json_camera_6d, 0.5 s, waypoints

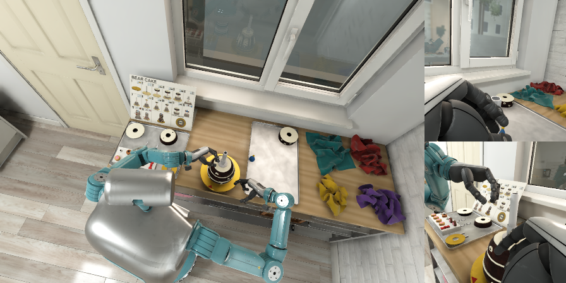R 131 245 1068, -70 45 56, -31 -89 33, 48, tips 15 4 125, 15 90 125, 6 44 74. L 15 102 1076, 69 56 46, -50 83 -25, 9, tips 16 -35 125, 24 -58 126, 6 -59 125. Base. Camera 1263, 7 -49 -87
{"right": {"position": [0.131, 0.245, 1.068], "rotation": [-0.646, -0.057, -0.761, -0.309, -0.893, 0.328], "gripper": 0.048, "thumb": [0.015, 0.004, 0.125], "index": [0.015, 0.090, 0.125], "middle": [0.006, 0.044, 0.074]}, "left": {"position": [0.015, 0.102, 1.076], "rotation": [0.521, 0.053, -0.852, -0.501, 0.827, -0.255], "gripper": 0.009, "thumb": [0.016, -0.035, 0.125], "index": [0.024, -0.058, 0.126], "middle": [0.006, -0.059, 0.125]}, "base": [0.000, 0.000, 0.000]}

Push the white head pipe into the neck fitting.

{"right": {"position": [0.131, 0.245, 1.068], "rotation": [-0.646, -0.057, -0.761, -0.308, -0.893, 0.328], "gripper": 0.048, "thumb": [0.015, 0.004, 0.125], "index": [0.015, 0.089, 0.125], "middle": [0.006, 0.044, 0.074]}, "left": {"position": [0.038, 0.082, 1.056], "rotation": [0.554, 0.576, -0.601, -0.796, 0.577, -0.182], "gripper": 0.000, "thumb": [0.016, -0.045, 0.123], "index": [0.023, -0.049, 0.125], "middle": [0.006, -0.051, 0.124]}, "base": [0.000, 0.000, 0.000]}
